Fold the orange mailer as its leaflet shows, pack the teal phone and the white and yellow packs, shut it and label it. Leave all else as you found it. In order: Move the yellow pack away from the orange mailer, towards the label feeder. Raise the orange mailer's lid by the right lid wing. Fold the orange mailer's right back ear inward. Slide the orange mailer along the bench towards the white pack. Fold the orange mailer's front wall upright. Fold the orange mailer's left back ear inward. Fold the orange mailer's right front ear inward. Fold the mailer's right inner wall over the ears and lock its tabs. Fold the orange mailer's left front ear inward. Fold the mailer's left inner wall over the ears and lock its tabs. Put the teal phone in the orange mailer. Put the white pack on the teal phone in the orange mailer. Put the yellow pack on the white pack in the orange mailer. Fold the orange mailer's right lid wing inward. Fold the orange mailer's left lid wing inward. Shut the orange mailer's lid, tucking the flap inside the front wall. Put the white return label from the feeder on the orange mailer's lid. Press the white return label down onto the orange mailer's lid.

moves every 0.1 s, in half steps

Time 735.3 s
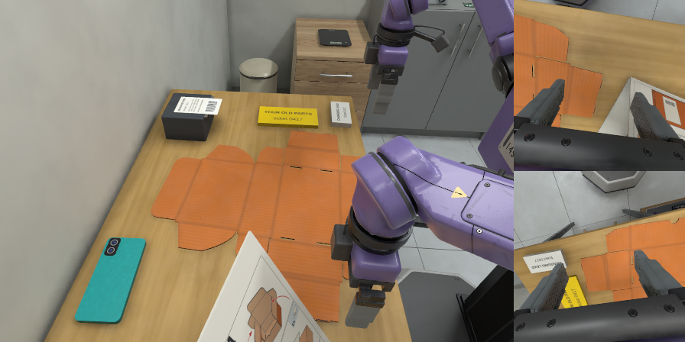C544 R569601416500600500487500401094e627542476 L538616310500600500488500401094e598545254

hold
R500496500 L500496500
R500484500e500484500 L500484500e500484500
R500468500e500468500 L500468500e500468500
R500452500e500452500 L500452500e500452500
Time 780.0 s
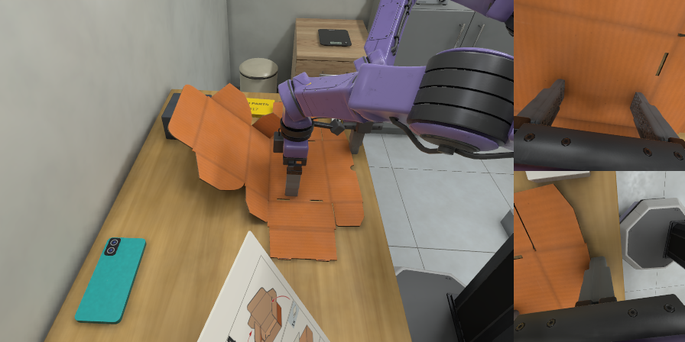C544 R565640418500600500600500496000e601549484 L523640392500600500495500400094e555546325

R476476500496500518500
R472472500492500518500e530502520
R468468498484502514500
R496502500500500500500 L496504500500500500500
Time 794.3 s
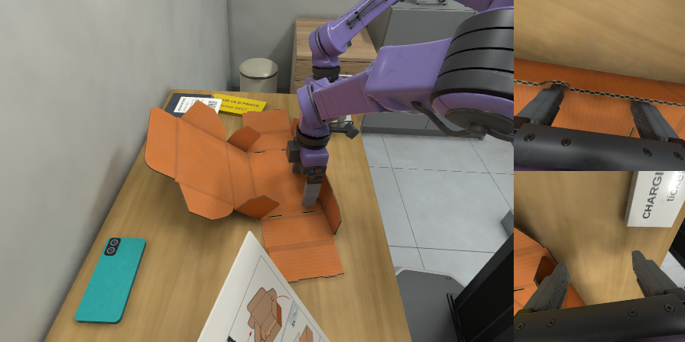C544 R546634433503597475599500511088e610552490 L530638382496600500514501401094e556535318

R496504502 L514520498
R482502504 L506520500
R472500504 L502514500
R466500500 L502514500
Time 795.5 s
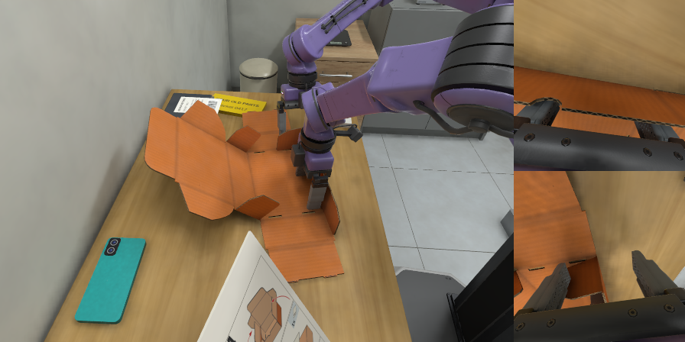C544 R530633421505597475599499515088e593551478 L531640382497600500515500401094e556535319

R480502446 L490488498
R498502460500500500460 L480466496
R518500478500500502480e502502502 L472434496e504476476
R526498488500500502490 L472410496
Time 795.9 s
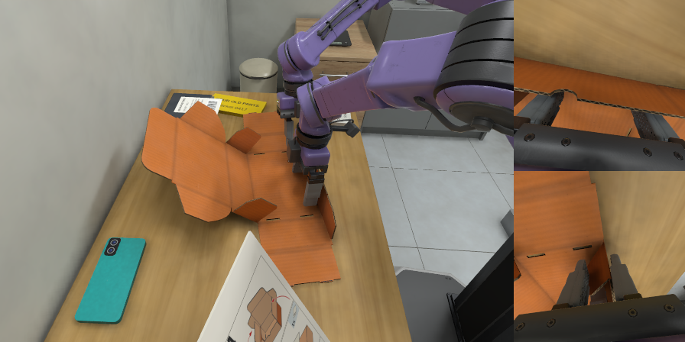C544 R528633413505597475599499515032e589551474 L528635381497600500515500401094e556533317

R522498496500500500490 L476400496
R512500500500500500490 L476406496500500500460
R514500506500504500490 L478438496500504496460
R526500512500508500490 L476468494500506494460
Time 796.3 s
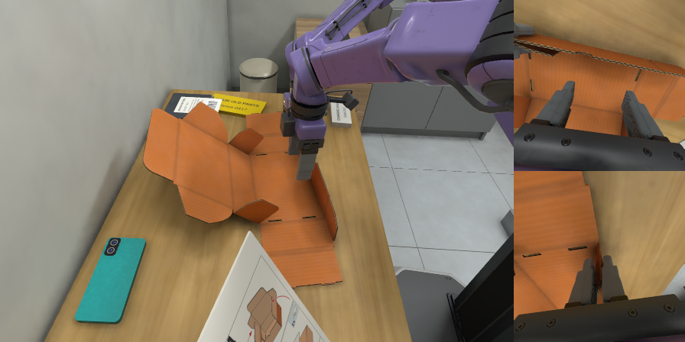C544 R532633413504597475599500514013e591551476 L524619381497600500515500401055e558526313

R542500520500516500493 L478490494500508492479
R554500526500520500494 L478494494500508492500
R562500530500524500500 L480494494500508492500
R562500528500524498500 L480494494500508492500
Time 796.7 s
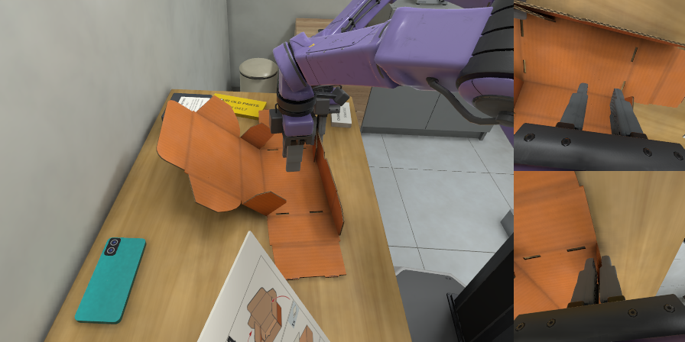C544 R540633417501597474600500503010e599549482 L520617380502600500510500400034e557529313

R554500522500520498500e548500534 L478494494500508492500
R538500516500516498510 L478494496500508492500e490526500
R512500510 L476496494500508492500
R488502504500504500530 L476496494500508492500
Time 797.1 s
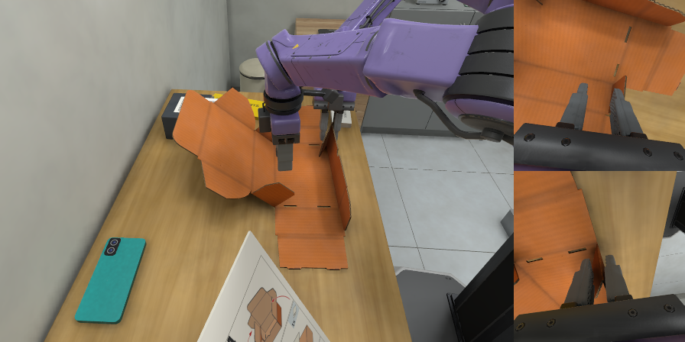C544 R548632420498597474600500492020e606549487 L516616379507600500504499400034e555533313

R472502502 L476494494500508492500
R466502500500500500531 L478494494500508492500
R466500502 L478494494500508492500
R472496502500500500510 L478494496500508492500
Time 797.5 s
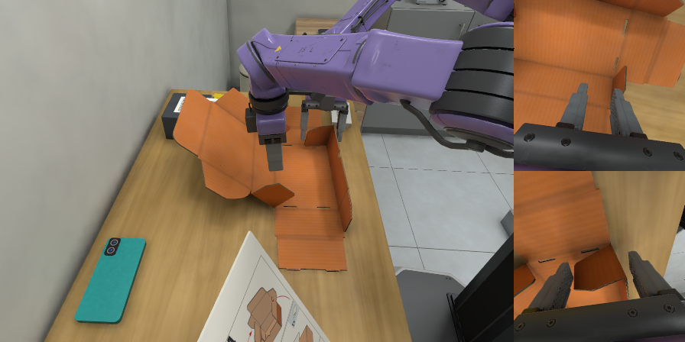C544 R542633420498597474600500491080e603549485 L512615378513599499499499400034e555537314

R488486502 L478494496500510492500
R506470500 L478494496500510492500
R514444500 L480494494500508492500
R514428506500504498460e528476514 L480494494500506492500
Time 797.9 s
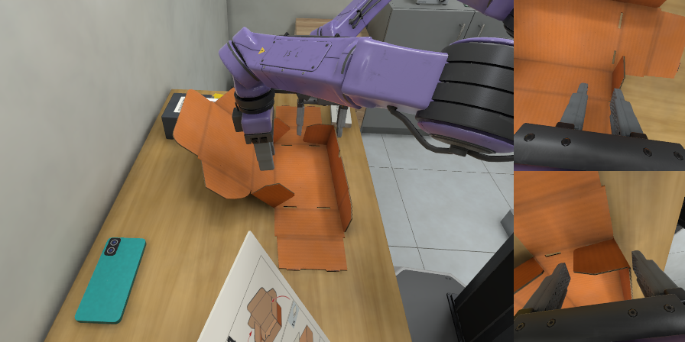C544 R542628421498597474600500491088e604547485 L508614377518598499493500400034e554541318

R506442538496524494460e540488522 L486496496500506494500
R498470574492546488460e552502530
R490494602488564484472e558510532 L498500500
R484508612486568482500e554514528
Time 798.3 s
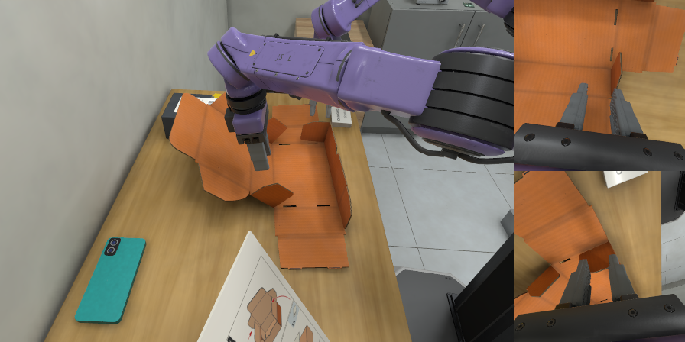C544 R542620431497596471595493469020e612546490 L506613376521598498491500400034e554543320

R482516612486570482500e544520522
R478518608488570482500
R478524602488570482500
R478526598488568484500
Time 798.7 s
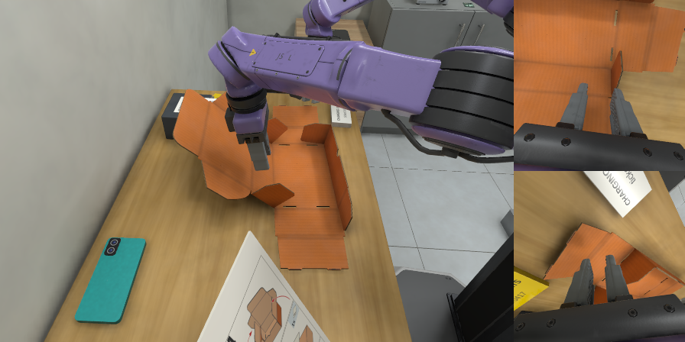C544 R538624451493593465571479433020e619549493 L506613376520598498491500400034e554543320

R480530590488568484500
R480534582488568484500
R482536568488570484500
R480540556488570484500
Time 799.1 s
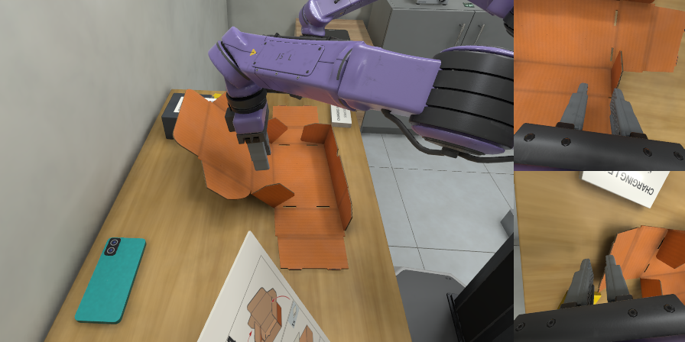C544 R535630466487591461534467412020e620551494 L506613377520598498491500400034e554543320

R480544542488570484500
R480546528490564484500e484514496
R486534516494544490500e490514498
hold
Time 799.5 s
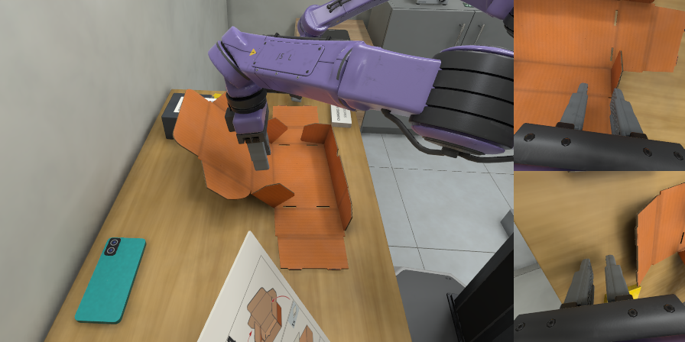C544 R531637472481590461494460409020e618553493 L506613377520598498491500400034e554543320

R498504502500506500500
hold
R500498500500500500500
hold
hold
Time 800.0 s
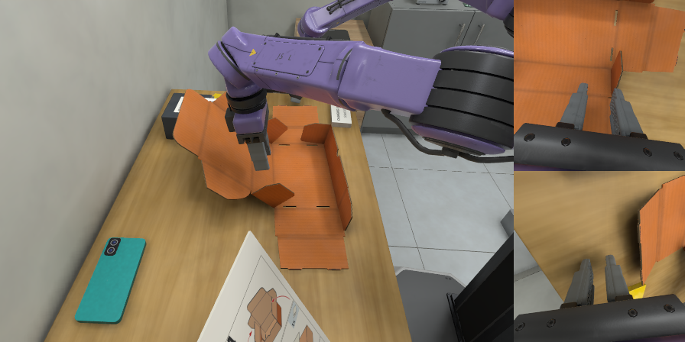C544 R531638473480590462492460409020e618553493 L506613377520598498491500400034e554543320

hold
hold
R502498498 L502498498
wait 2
L500500498
L500500498
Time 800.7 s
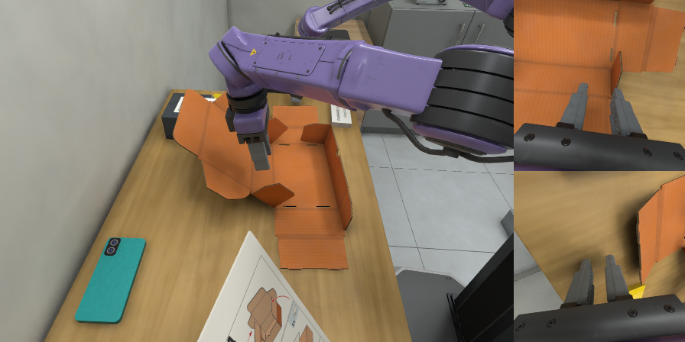C544 R531638473480590462492460409020e618553494 L506613376520598498491500400034e554543320

hold
hold
R492500492500496500500 L514502472500490504496
R484500484500494500500 L526508448500480508500
R478498478500492500500 L528532448
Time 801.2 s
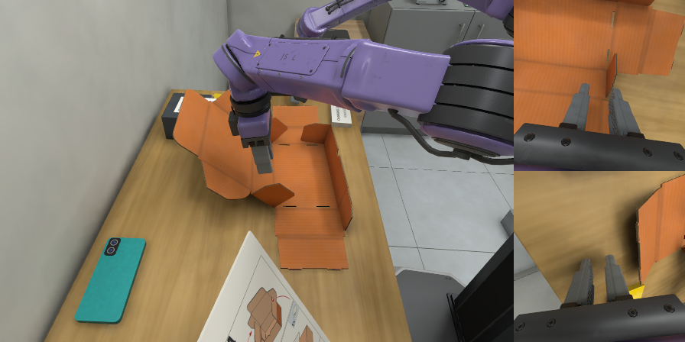C544 R530638472481590461494459409020e617553493 L508614372518598499496499400030e554539313

R478496476500492500500 L522554470502490504500e494504458
R476500478500490500500 L514562492
R478502482500490500500 L508550502500500500500
R484502486 L504530502
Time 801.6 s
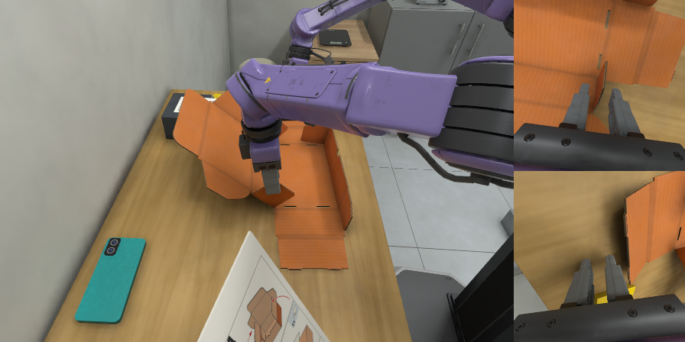C544 R526638468483590460499459409020e611553491 L511623369517599500501500400030e553540308

L504514500500500500470
hold
R500498500 L502502500500500500500
hold
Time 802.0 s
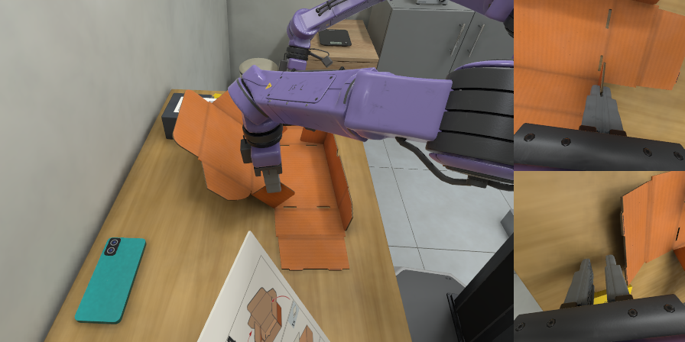C544 R525637467483590460500460409020e610553490 L511625369516599500500500400002e553541308

L502502500500500504500
L512502500498500524500
L526504500498500548500e520430470
L534510498498500564500e530412482
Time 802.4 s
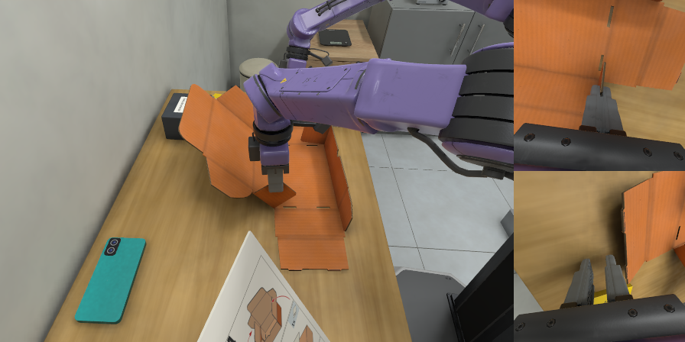C544 R525637467483590460500460409020e610553490 L513625369502600499501499400002e554535306

L538514500500502564500e536414508
L528514500500502542500
L516512500500502518500
hold
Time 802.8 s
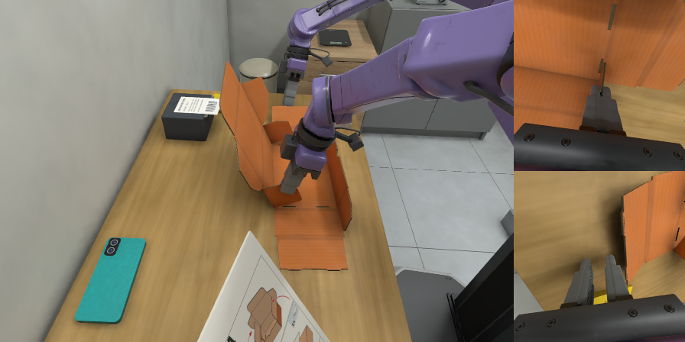C544 R525637467483590460500460409020e610553490 L518626369471596500500500400002e560522307

L502508498
hold
hold
hold
hold
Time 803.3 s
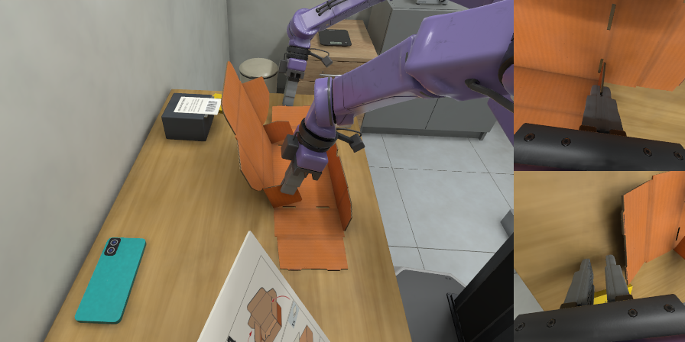C544 R525637467483590460500460409020e610553490 L518626369471596500500500400002e560522307

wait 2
R496498468492500500480
R494490438484500500500 L500506498
R496470420482500500500
R498452426486500500500
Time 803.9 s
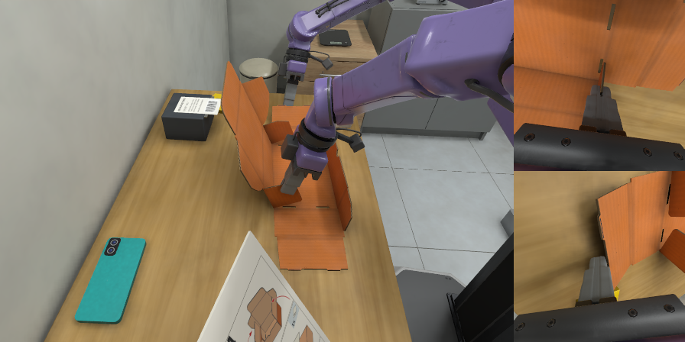C544 R524636459483587454500453412000e609553490 L518626369471596500500500400002e560522307

R500456432
R500478440500500500500
R500512458
R498536476
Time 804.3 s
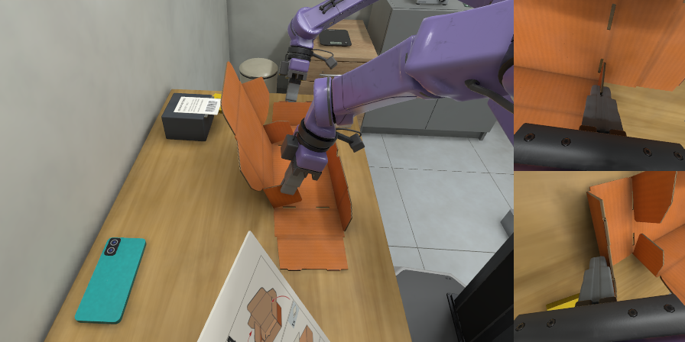C544 R524630448483586452500452412000e609550489 L518626369471596500500500400002e560522307

R498548490502500500500
R500548494e490522496
R500532494502500500500
R500520492
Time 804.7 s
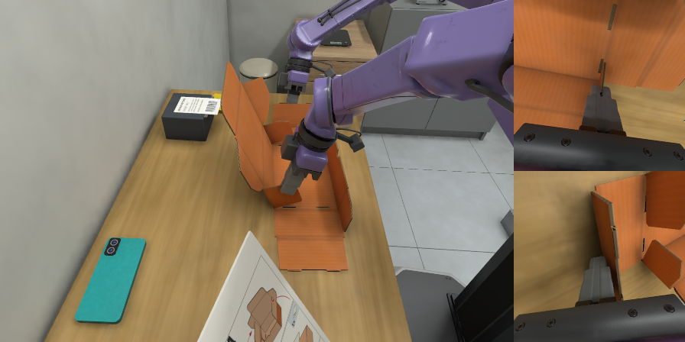C544 R524638447483587453500453412000e607553488 L518626369471596500500500400002e560522307

R498504492
R498494494
R500486494
R500480492502500500500
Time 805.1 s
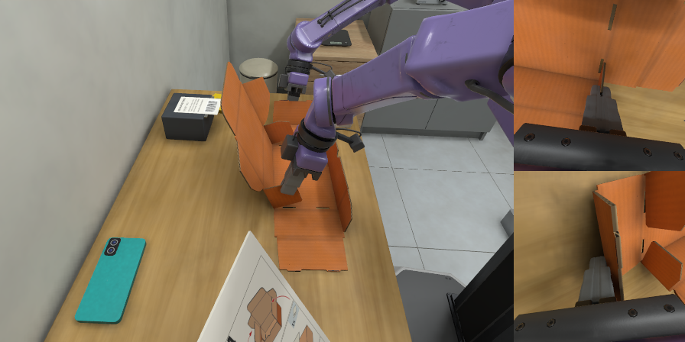C544 R524637446483587453500453412000e607552488 L518626369471596500500500400002e560522307

R500472488504500500500
R498462482508500502500
R498456474512502504500
R496452466514504508500
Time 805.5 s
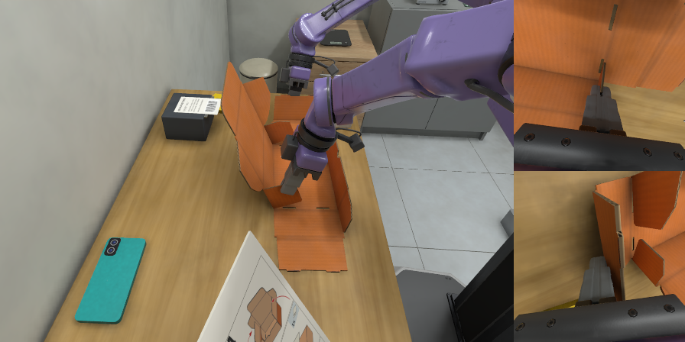C544 R524631444482589458500457410000e607548488 L518626369471596500501500400002e560522307

R496452456516504510500
R494456450516504510500
R492466450516504512500e490462484
R490478454516506514520e490466484 L502506500
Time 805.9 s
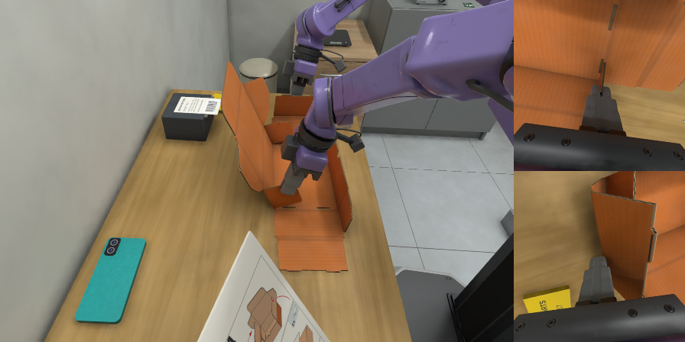C544 R524623436475591467500466406000e607540486 L518626368471596500500500400002e560522307

R492488458514506518500 L504508500500500504500
R496494458512506520531 L508510502500500514500
R500498458508506520500 L514514502498500526500
R500498456502506520500 L518516502500502530500
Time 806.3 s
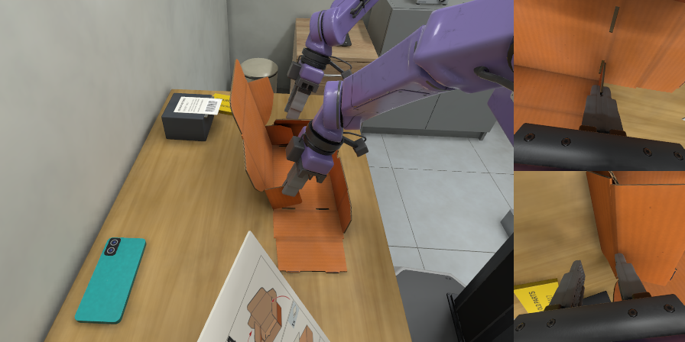C544 R523621429464590476500474403044e605534483 L519627368463593499501500400002e562519311

R500500466500504514500 L516514504500502522500
hold
L504506504500502500500
R498504498
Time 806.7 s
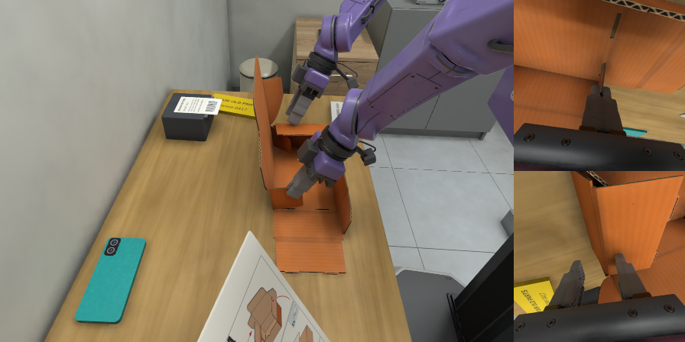C544 R523621424458588477500474403045e605531481 L521628368452588499501500400002e565516317

hold
hold
hold
hold
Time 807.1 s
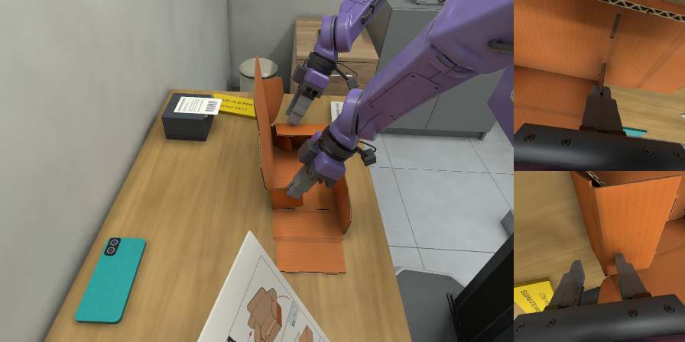C544 R523621424458588477500474403045e605531481 L521628368452588499501500400002e565515317

hold
hold
R498504500500500500500
hold
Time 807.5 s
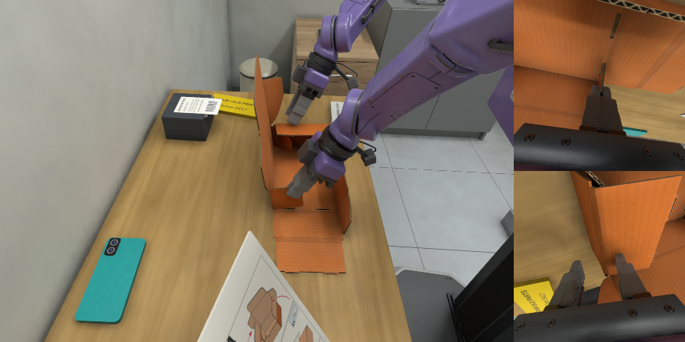C544 R523621424458588477500474403045e605531481 L521628368452588499501500400002e565515317

R500506490500502502511 L504506502500502502500
R500512464500504504500 L508510500500502512500
R502522450500508508503e468492472 L510514498500502520500
R502532460500508512500 L510512498500502518500
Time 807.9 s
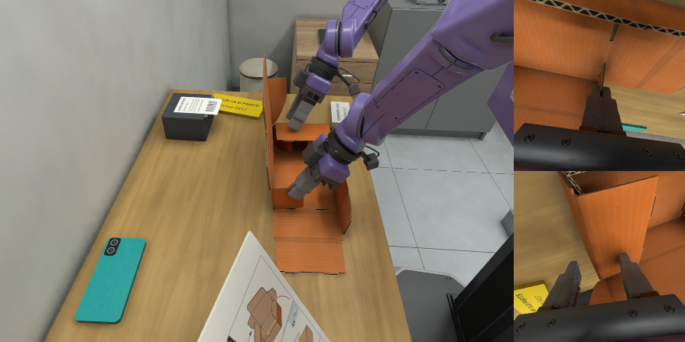C544 R523622420455587477499474403055e602530478 L522629368446584500501500400002e567514321

R502540482502506514500 L506510500500502510500
R502540500506504516500
R502538506510504518495
R500532508516504520500
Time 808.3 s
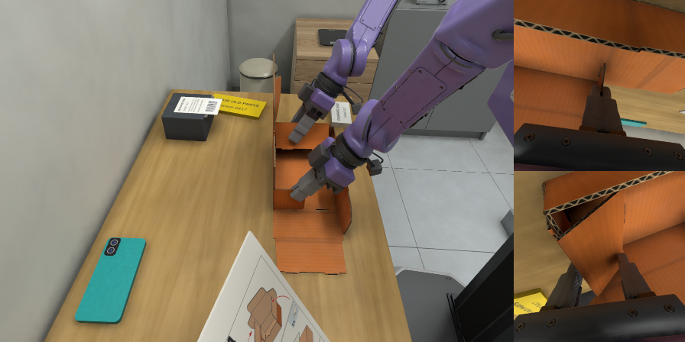C544 R524629418447583482498477403051e599535479 L522629368441581500500501400002e568514323

R500528508520504520493
R500520510524504518500
R498516510526502516490
R494514512526500510500
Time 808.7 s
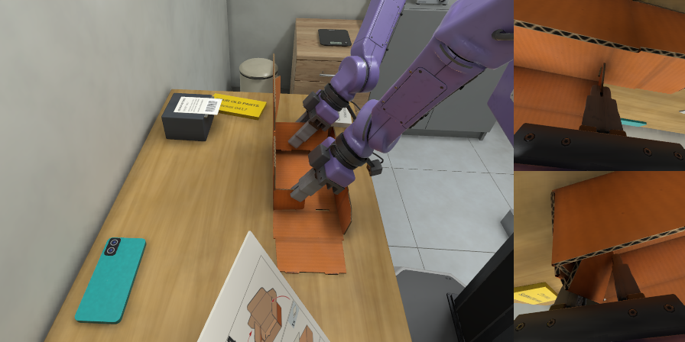C544 R524633419437577494498490401036e597540479 L523629368441581500500501400002e568514323

R492514512524500504490
R492514516518500500500
R492514516516502498490
R494514516516502498490
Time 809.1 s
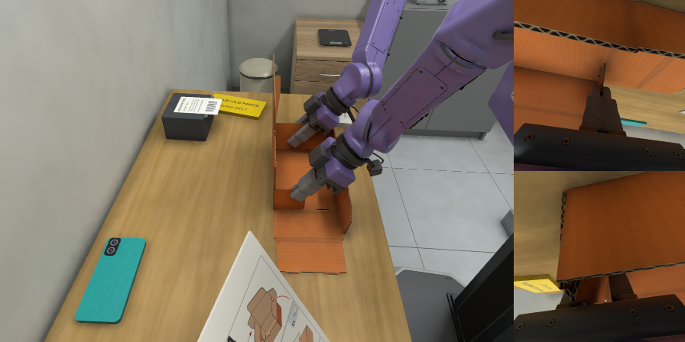C544 R524634421435576502498501400026e594540476 L523629368441581500500501400002e568515323

R494516514516502498490
R494520512512502500490
R496526510508502500490
R496530508506502500490
